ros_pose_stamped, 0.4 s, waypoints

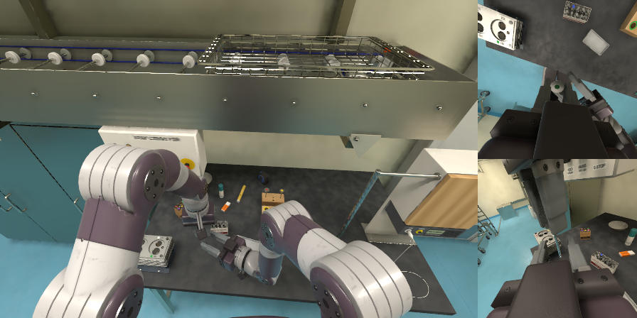R 404 61 261, 58 80 -17, 81 -59 -1, 40. L 416 79 305, 1 0 -100, 0 -100 0, 27. Base. Camera 27 -7 957, 75 -7 -66, -9 -100 0
right_pose: {position: {x: 0.4043, y: 0.0606, z: 0.2608}, orientation: {x: -0.683, y: -0.346, z: -0.572, w: 0.295}}
right_gripper: {position: 0.0400}
left_pose: {position: {x: 0.4161, y: 0.0792, z: 0.3050}, orientation: {x: 1.000, y: 0.000, z: 0.003, w: 0.001}}
left_gripper: {position: 0.0269}
base: {forward: 0.0000, left: 0.0000, turn_left: 0.000}

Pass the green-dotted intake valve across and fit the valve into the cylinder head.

right_pose: {position: {x: 0.3833, y: 0.0033, z: 0.2629}, orientation: {x: -0.758, y: -0.341, z: -0.506, w: 0.231}}
left_pose: {position: {x: 0.4310, y: 0.1473, z: 0.3034}, orientation: {x: 1.000, y: 0.000, z: 0.004, w: 0.000}}
left_gripper: {position: 0.0211}
base: {forward: 0.0002, left: 0.0002, turn_left: 0.000}
